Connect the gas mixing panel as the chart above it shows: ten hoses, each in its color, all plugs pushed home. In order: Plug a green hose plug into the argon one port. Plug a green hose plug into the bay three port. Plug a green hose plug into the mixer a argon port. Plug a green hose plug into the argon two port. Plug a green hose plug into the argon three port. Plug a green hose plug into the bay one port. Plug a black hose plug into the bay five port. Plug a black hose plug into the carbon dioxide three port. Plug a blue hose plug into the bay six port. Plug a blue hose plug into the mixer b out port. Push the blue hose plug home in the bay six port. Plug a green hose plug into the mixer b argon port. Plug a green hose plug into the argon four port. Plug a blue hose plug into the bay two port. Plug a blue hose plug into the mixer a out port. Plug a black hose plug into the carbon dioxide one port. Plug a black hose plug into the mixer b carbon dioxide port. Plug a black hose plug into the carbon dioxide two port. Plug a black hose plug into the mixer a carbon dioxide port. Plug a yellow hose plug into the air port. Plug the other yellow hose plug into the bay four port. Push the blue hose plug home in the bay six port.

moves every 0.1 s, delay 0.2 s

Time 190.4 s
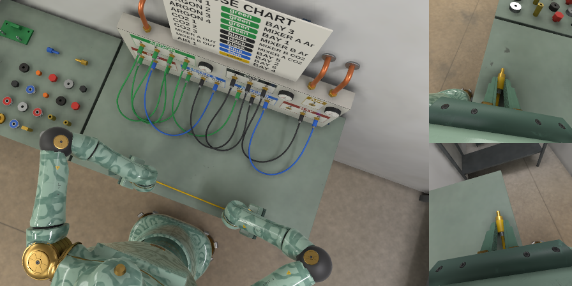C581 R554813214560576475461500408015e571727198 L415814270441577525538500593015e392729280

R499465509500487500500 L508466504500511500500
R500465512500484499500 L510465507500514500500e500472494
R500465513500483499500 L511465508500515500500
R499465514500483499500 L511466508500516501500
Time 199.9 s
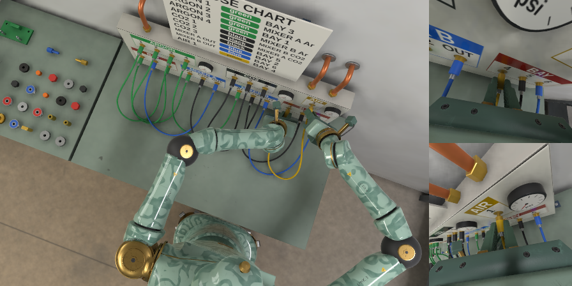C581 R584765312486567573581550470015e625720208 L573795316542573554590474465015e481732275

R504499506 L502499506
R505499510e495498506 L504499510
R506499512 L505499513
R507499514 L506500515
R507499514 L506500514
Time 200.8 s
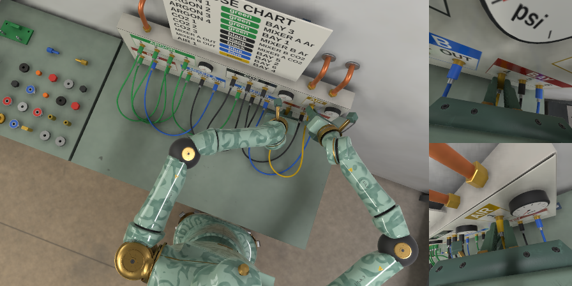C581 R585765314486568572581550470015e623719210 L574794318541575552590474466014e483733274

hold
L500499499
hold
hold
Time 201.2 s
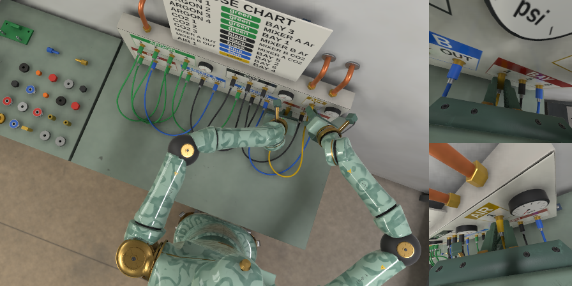C581 R585765314486566574581550470015e625719209 L574795318542573553590474465014e482733275

hold
L500499498
hold
L500499497
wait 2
R500499496500500500514 L500499497499501500513
hold
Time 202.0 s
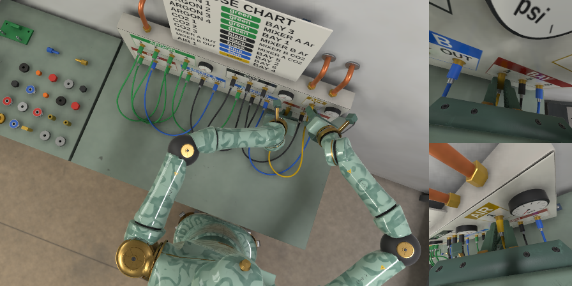C581 R585765314486566574581550470015e625719209 L574795318542573554590474465014e482733275

hold
R500498499
R499496493 L496496495
R497491481 L491490484
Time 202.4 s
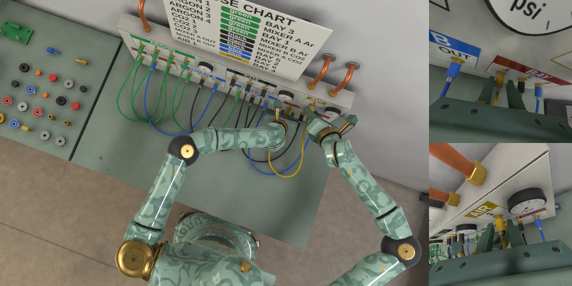C581 R585765313486566574581550470029e625719209 L574794317542573553590474465027e482733275

R496487469 L487485473
R495485463 L484484467
R494486461499500499500 L482483465500499501500
R494487459498501498500 L481480463500498502500
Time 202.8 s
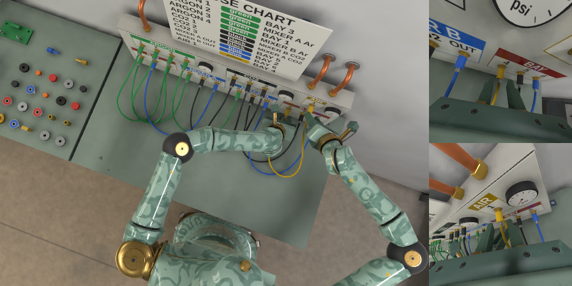C581 R584761306487566574581550470029e628717203 L571791311543573553590474465027e477728276

R495487458497502495500 L480475463501497503500
R497488458496503492500 L479470464501496505500
R499490460495504490500e498476484 L477468468501495506500e496468492
R500490463495505489500 L475467471501495506500
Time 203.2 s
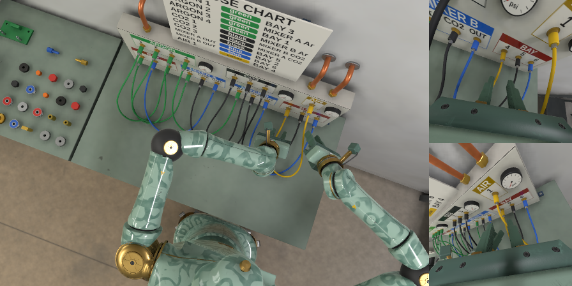C581 R582756288490568573583546468029e633712192 L562782295540574555591476466027e472716276

R500490467494506489500 L472467476501494506500
R500490471494506490500 L469469482500494506500
R500489476495505491500 L465471490500494505500
R501489482495505492500 L459473498501494505500
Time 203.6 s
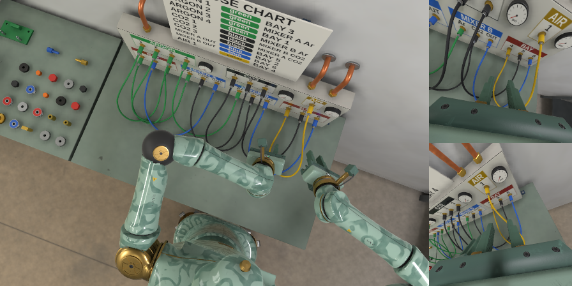C581 R582751272506573568586531459029e632702186 L551768283530575559595484473027e469702272

R501489487495506493500 L456474503501494505500
R501489490495506493500 L454475506500494505500
R501488491495506493500 L453476508500494504500
R501488491495506493500 L452476508500493504500
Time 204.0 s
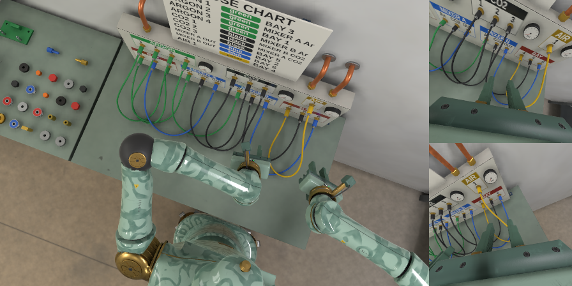C581 R583747264520576562585518451029e627694185 L534756281519576562598491481027e457691268

R501488491496506493500 L452475508500493505500
R501488491496506494500 L453475508500494505500
R501490493497505495500 L464481506500495503500
L482491503
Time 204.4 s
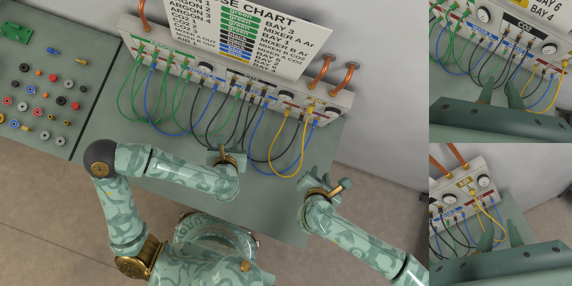C581 R583742260533577555582505443029e621686186 L514745285509577564599497490027e438686263

hold
hold
hold
hold
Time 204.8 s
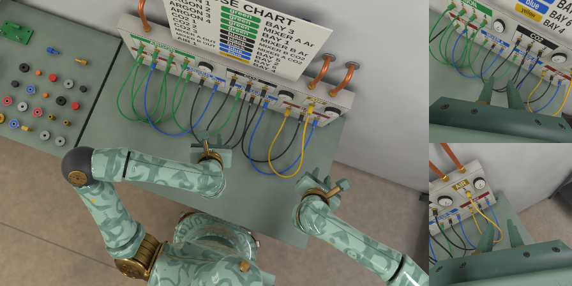C581 R583739258539577551579500439029e618682187 L504740287505577564600499494027e430685259

hold
L499500501
R499500500
hold
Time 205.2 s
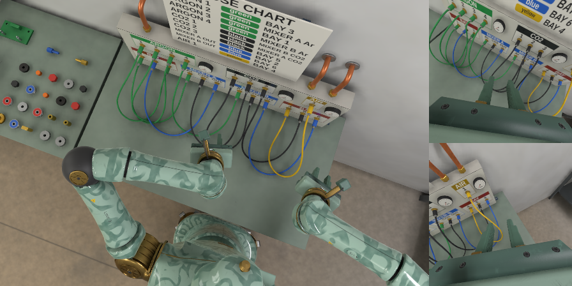C581 R583739258539577551579500439029e618682187 L504740287504577564600499494027e430684259

hold
hold
R505505501503497506500
R509511503506493512500
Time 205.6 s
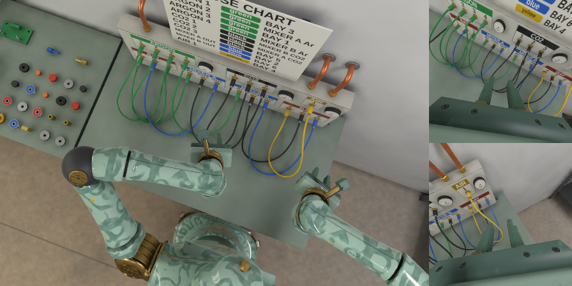C581 R583739258539577551579500439029e618682187 L504741287504577564600499494027e430685259

R511513503508492513500
R511512503508492513500
R509511504508491514500
R509512504507491514500
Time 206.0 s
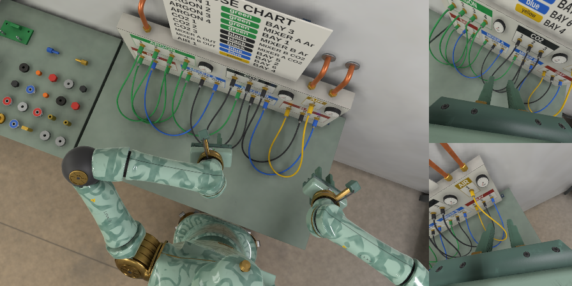C581 R586743259524577559583516446029e628692181 L504741287504577564600499494027e430685259

R510514504507492513500
R510516506507493513500
R509520510507494512500
R508523514506496511500
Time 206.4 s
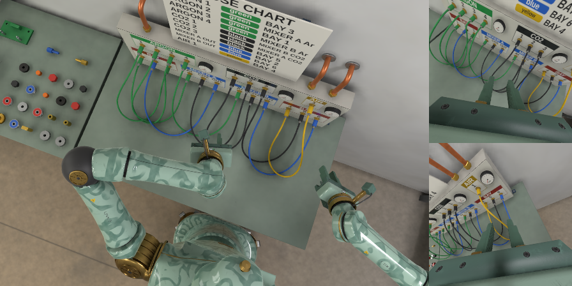C581 R591749262500572569583538460029e639709170 L504741287504577564600499494027e430685259

R507528518505497510500
R506533522505498510500
R506538525504499509500e501515514
R505540527503499508500e499513521
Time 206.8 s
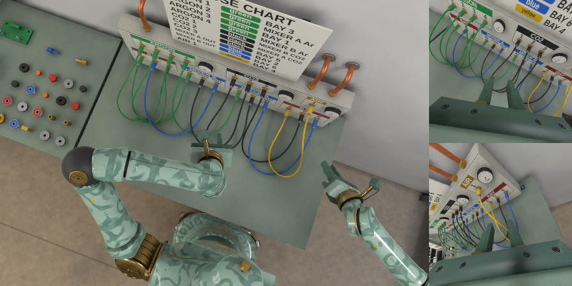C581 R594759268483564575578555470029e642721166 L504741287504577564600499494027e430685259

R504540529503500507500
R504537530503500507500
R503530532502500505500
R501523534501500503500
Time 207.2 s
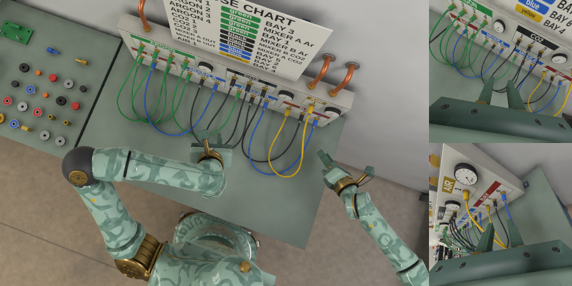C581 R597776280475558578570566474029e642728174 L504740287504577564600499494027e430684259

R499516535
R499512533
R499508520
R499504508
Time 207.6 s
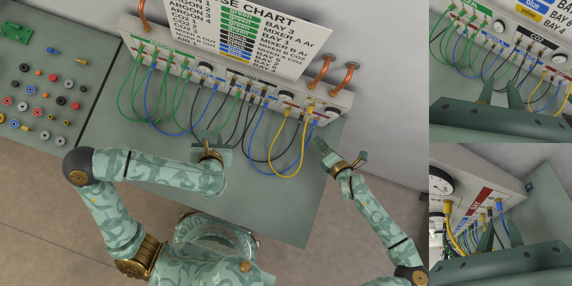C581 R598787295471555579567570475029e638732188 L504741287504577564600500494027e430684259

L500499499
hold
hold
R500500500
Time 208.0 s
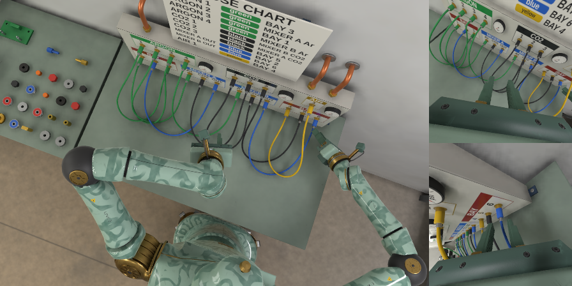C581 R598790300472555579567570475029e636733193 L504740287504577564600499494027e430684259

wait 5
R501499500
hold
hold
hold
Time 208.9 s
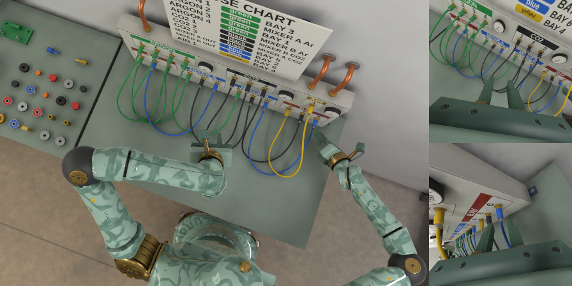C581 R598790300472555579567570475029e636733194 L504741287504577564600499494027e430684259

R499502505
R500504511501500501500
R500505514
R500504514500501500500
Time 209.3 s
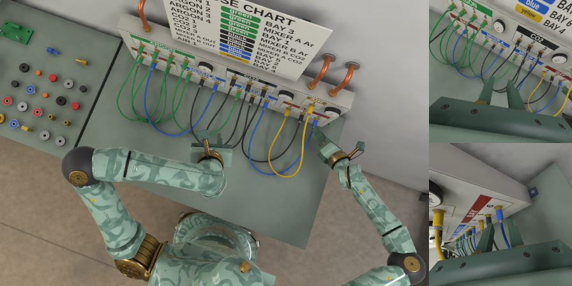C581 R598791302472554579566571475029e635733195 L504740287504577564600499494027e430684259

R500504514e491494515
R500505512e490491516
R501502508e493493511
Re498497502
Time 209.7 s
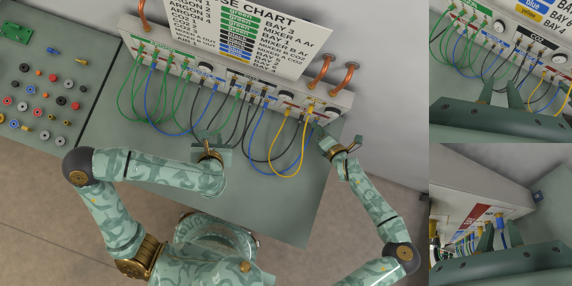C581 R598793308472554579566571475029e632732201 L504741287504577564600500494027e430684259

hold
R500499499
hold
R500499500500500500471
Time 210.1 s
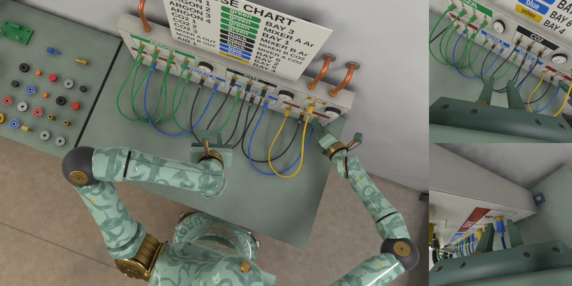C581 R598793309472554579566571475029e630730204 L504740287504577564600499494027e430684259

hold
hold
hold
hold
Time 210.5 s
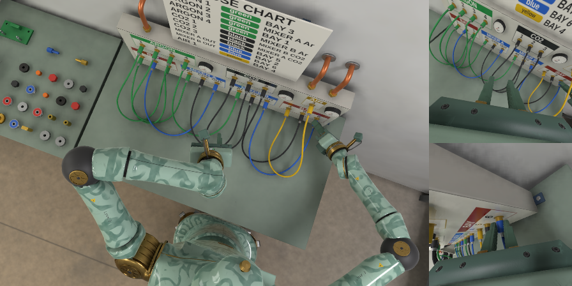C581 R598793310472554579566571475015e630730204 L504741287504577564600499494027e430684259

hold
R498501503500499501500e490485511
R501500506499499501500e481471521
R503499509497500500500e478472522
R505499511497500500500e481482518
R505499511e489494511
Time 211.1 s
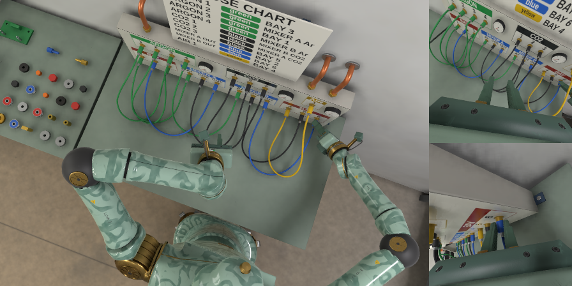C581 R598793310470554578565572475015e626724208 L504740287504577564600499494027e430684259

R504500510e497502504
R502500504e508510494
R500500499
R499499498
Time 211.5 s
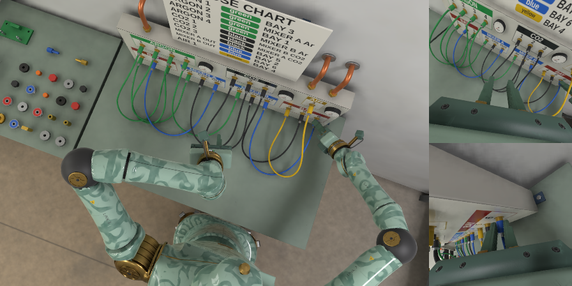C581 R598793310469556577565571474015e622718212 L504740287504577564600499494027e430684259

R499499498
hold
hold
R499499498500500500514
hold
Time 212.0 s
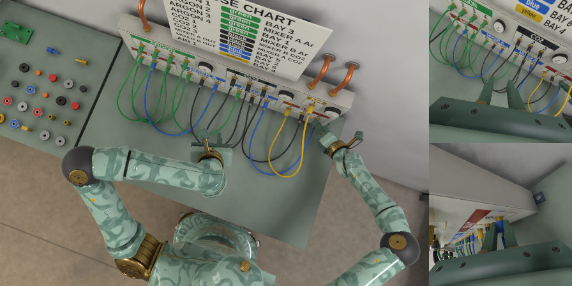C581 R598793310470556578565571474015e625721209 L504741288504577564600499494027e430684259

hold
hold
R500499498
R500496487
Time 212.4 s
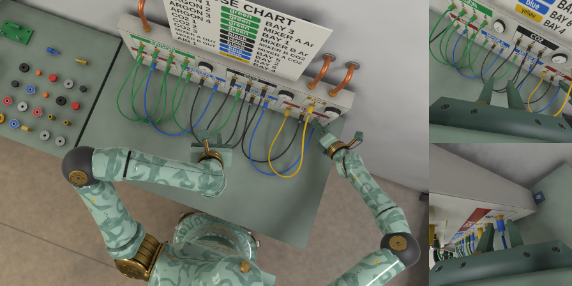C581 R598793309471556578565571474029e626722208 L504740287504577564600499494027e430684259

R499491474
R499489464
R498487460
R497484458499501498500
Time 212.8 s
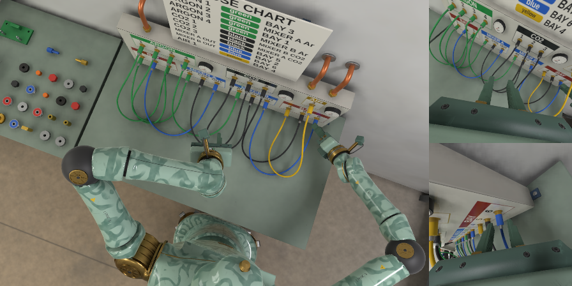C581 R598791304471556577565571473029e631723201 L504741288504577564600499494027e430684259

R497480458498501495500
R498474459497502490500
R500470461496503486500e506485468
R501467463494504485500
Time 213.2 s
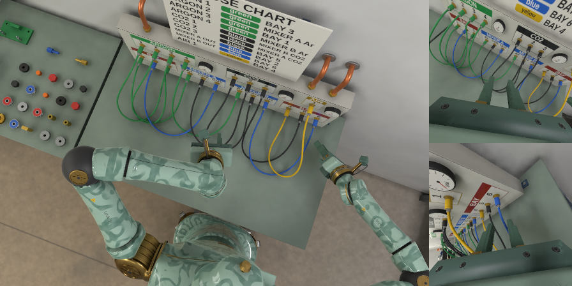C581 R597784286474558577567568472029e640726182 L504741287504577564600499494027e430684259

R502465464493504485500
R502465467493505484500
R502466471493506484500
R503466477492506485500
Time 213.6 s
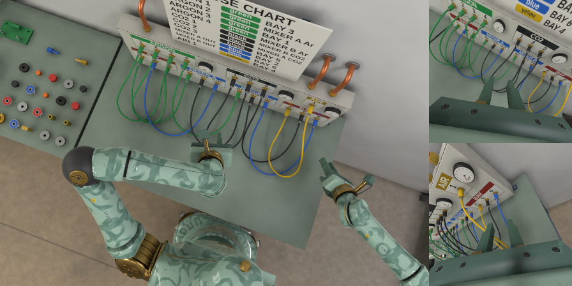C581 R598770269492567574579550463029e641718169 L504741287504577564600499494027e430685259

R503466480491507486500e491472504
R502466483491508486500e488471511
R502466486491508486500e486470514
R502466488491508486500e483469515
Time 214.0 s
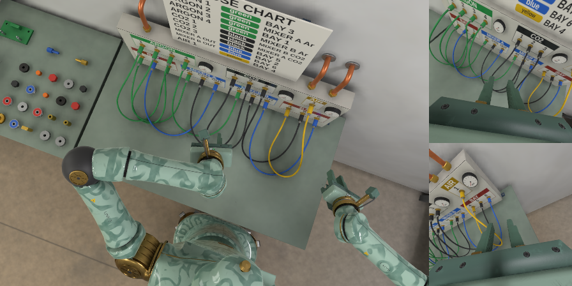C581 R599755258514574565583527452029e638707167 L504740287504577564600499494027e430684259

R501468489492508487500e483472515
R500480493495505492500e488483511
R500493498498502497500e495493505
R501498500499501499500e498498503
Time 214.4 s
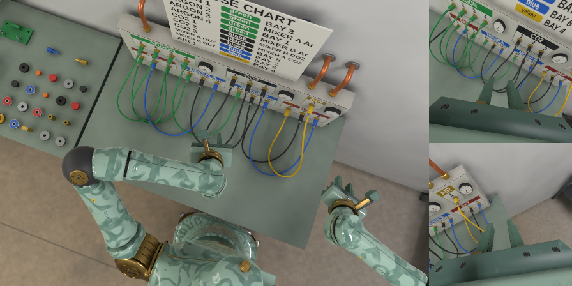C581 R600741252536577553580504441029e632695172 L504741287504577564600500494027e430684259

hold
hold
hold
hold
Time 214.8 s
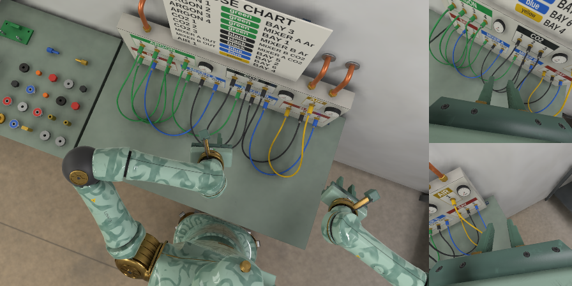C581 R600739251539577551579500439029e631694174 L504741287504577564600500494027e430684259

hold
hold
hold
hold
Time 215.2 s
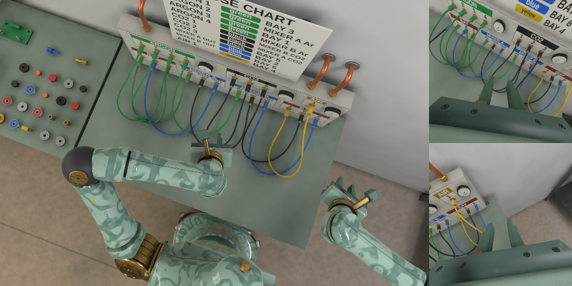C581 R600739251539577551579500439029e631694174 L504740287504577564600499494027e430684259

hold
hold
hold
hold
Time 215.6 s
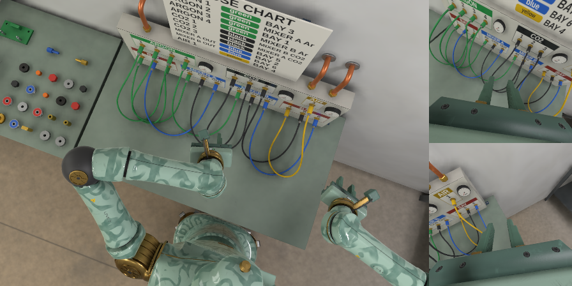C581 R600739251539577551579500439029e631694174 L504740287504577564600499494027e430684259

done
